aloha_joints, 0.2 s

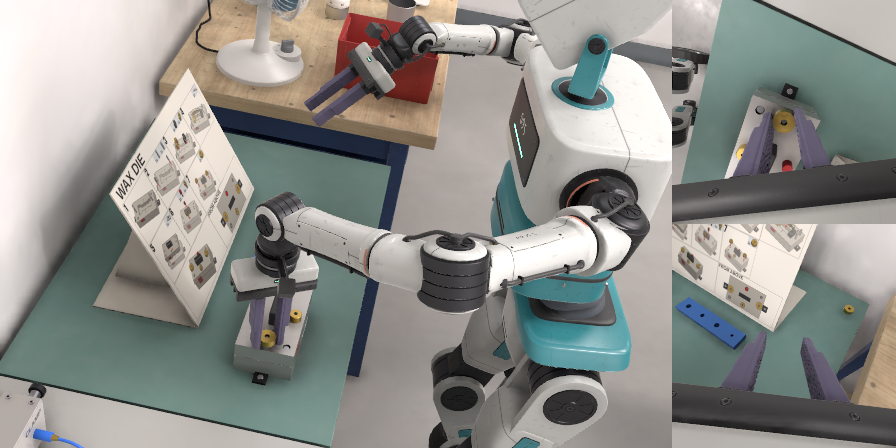R joints -11 70 13 131 -118 55 18, 486 -315 176, 72 26 -64, 34 -94 0, 48. L joints 101 38 -116 85 -79 72 155, 527 239 77, 0 0 -100, 92 38 0, 28. Torso joints 379. Base. Camera 513 1241 1150, -5 -77 -63, -99 -3 13
[1.761, 0.670, -2.016, 1.476, -1.385, 1.260, 2.706, 0.22, -0.196, 1.218, 0.222, 2.282, -2.067, 0.963, 0.308, 0.37, 0.379, 0.000, 0.000, 0.000]

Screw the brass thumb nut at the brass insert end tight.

[1.760, 0.670, -2.016, 1.475, -1.386, 1.260, 2.703, 0.00, -0.196, 1.218, 0.221, 2.281, -2.067, 0.962, 0.308, 0.37, 0.379, 0.000, 0.000, 0.000]
